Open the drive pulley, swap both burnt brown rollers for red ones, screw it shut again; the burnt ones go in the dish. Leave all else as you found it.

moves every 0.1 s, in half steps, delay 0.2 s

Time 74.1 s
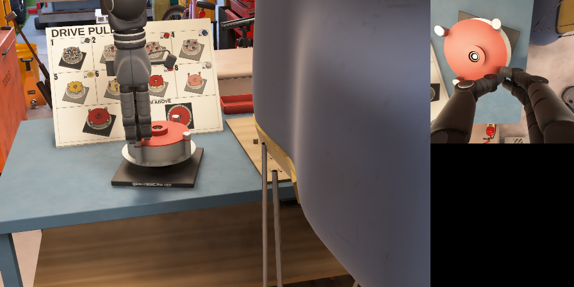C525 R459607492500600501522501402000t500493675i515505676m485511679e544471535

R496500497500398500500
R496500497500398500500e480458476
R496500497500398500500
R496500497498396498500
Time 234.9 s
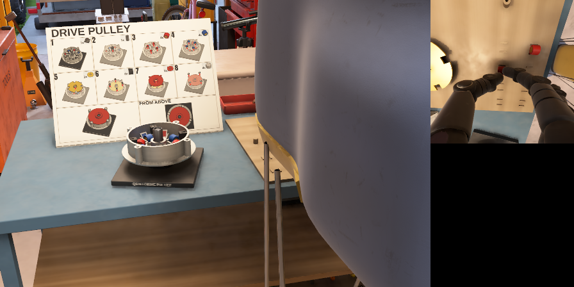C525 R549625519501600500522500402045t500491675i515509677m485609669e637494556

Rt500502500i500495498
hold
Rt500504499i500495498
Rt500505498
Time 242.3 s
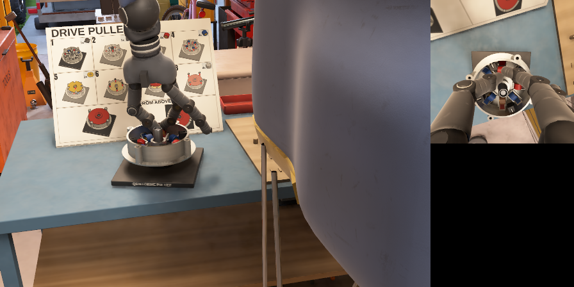C525 R467613515505598517599498484045t500490675i515507676m485609669e546472536

hold
hold
R505494497500498502500
R509492496501496506500
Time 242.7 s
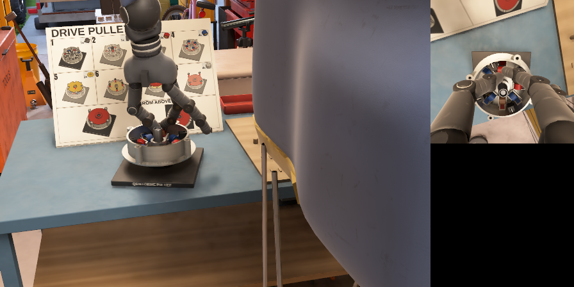C525 R467613514505598517599498484045t500490675i515507676m485609669e546472537

hold
R503496496
hold
hold
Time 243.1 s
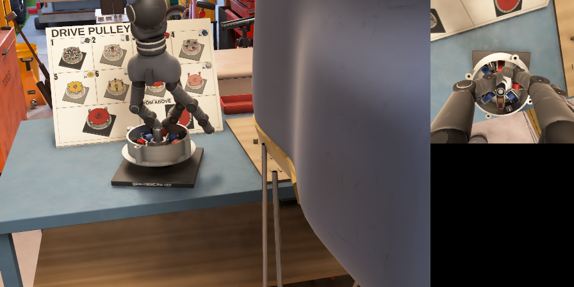C525 R468612514502598517599501486045t500490675i515507676m485609669e549471538

hold
hold
hold
R502500500
hold
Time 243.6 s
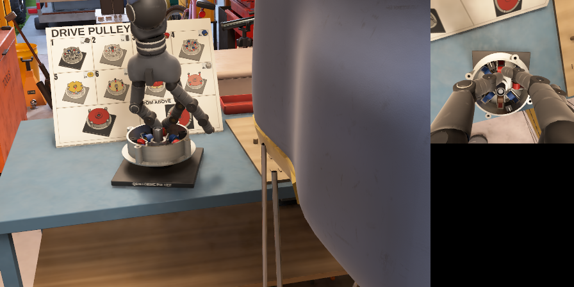C525 R468612514502598517599501486045t500490675i515507676m485609669e549471538

hold
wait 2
R498500498
R498502498
R498502498
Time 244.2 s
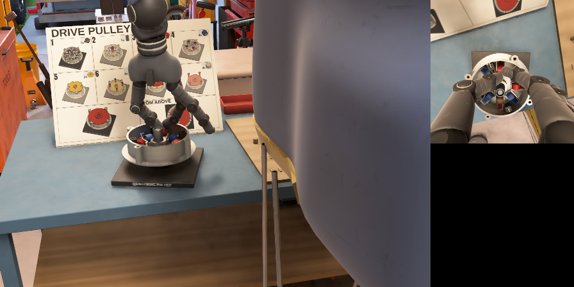C525 R468612514502598517599501486045t500490675i515507676m485609669e549471538

R498500500
R498500498502500502500
R500502498501500506500
R500502498501500506500
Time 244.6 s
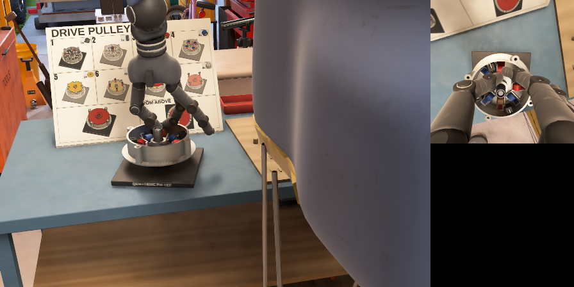C525 R468613515502598517599501486045t500490675i515507676m485609669e549472538

R502502498501500506500
R503502495500500508500
R503504496500500508500
R502504498501498506500
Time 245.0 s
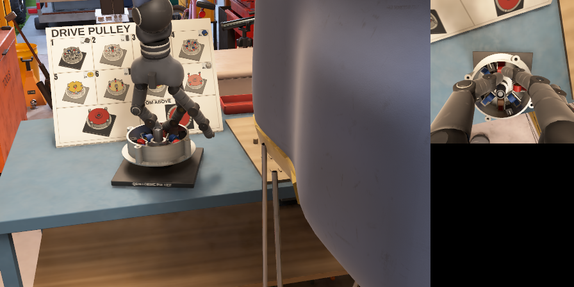C525 R468614515497598518599506486045t500490675i515507676m485609669e552472540

R500506498
R500506498
R498506498
R498498498t500502499
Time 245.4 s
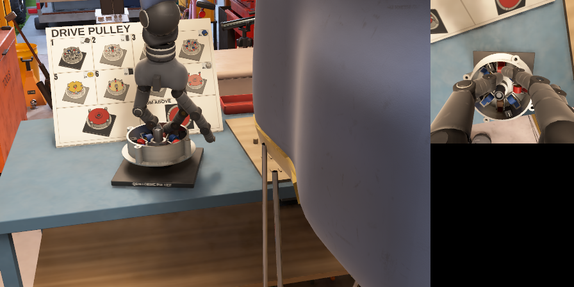C525 R469615515493598518599509487045t500490675i515507676m485609669e555474541

hold
hold
hold
hold
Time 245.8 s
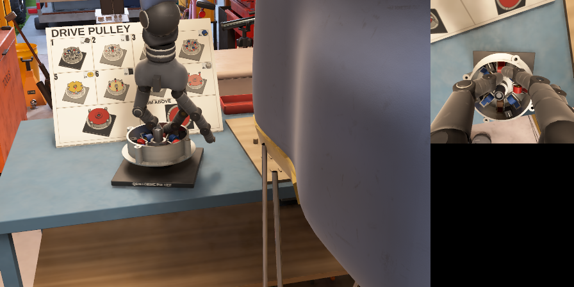C525 R469615515493598518599509487045t500490675i515507676m485609669e555474541

hold
hold
R500496498
hold
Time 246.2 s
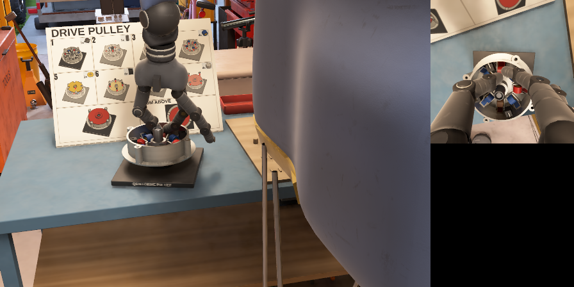C525 R469615515493598518599509487045t500490675i515507676m485609669e555474541

hold
hold
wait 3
R497496495
hold
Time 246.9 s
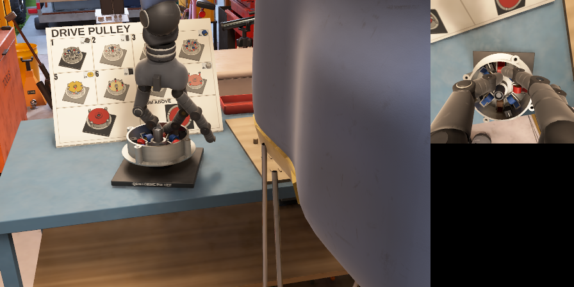C525 R469615515493598518599509487045t500490675i515507676m485609669e555474541

R498498498
hold
Rt500497502i500505502
hold
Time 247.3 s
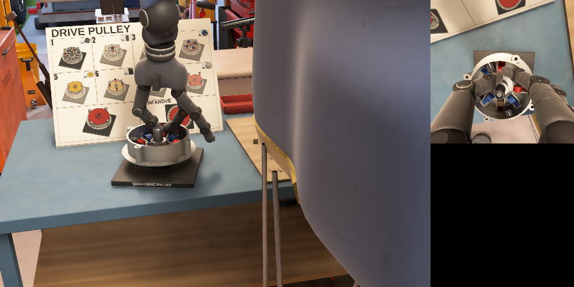C525 R468615514493598518599509487045t500490675i515507676m485609669e555474541

hold
hold
Ri500501500
hold
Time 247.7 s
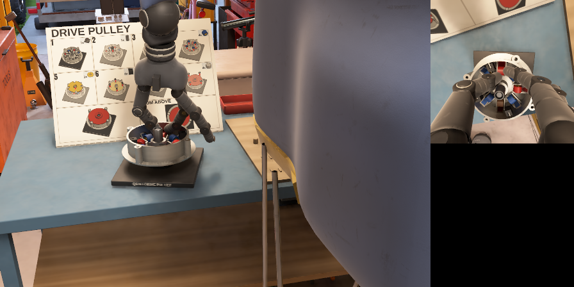C525 R468615514493598518599509487050t500488677i515511678m485609669e555474541

hold
Rt500500499
hold
hold
R498486498
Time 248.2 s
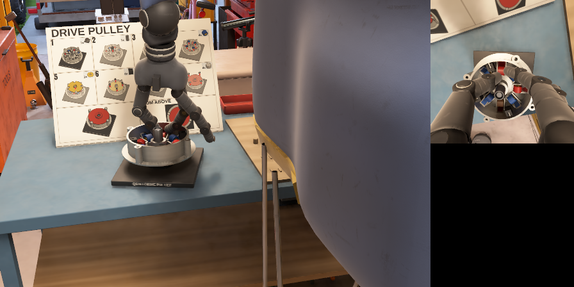C525 R468615515493598518599509487050t500488676i515512678m485609669e555474541

R498472498t500500501
R500456498
R501448496502504500500
R499450494500516500500i500501500
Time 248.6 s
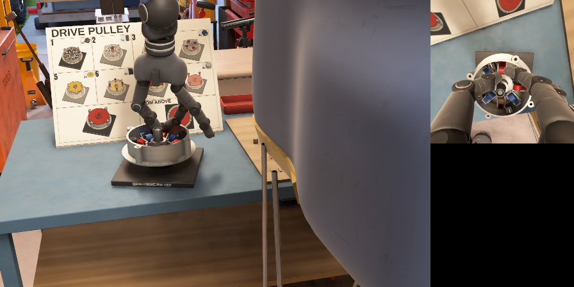C525 R468611515493598518599509487050t500488677i515512678m485609669e555472541

R495458493500534498500
R494474491500564498500
R491484486498588498500e457518481
R491492484499600496500
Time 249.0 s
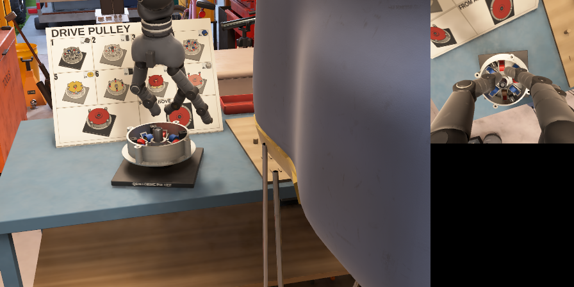C525 R468602514496598519595510469051t500488677i515513678m485609669e556466540

R493492486499606496500
R495496485498606498500
R496498487498602498500e488540500
R498500487498600498500e485510493
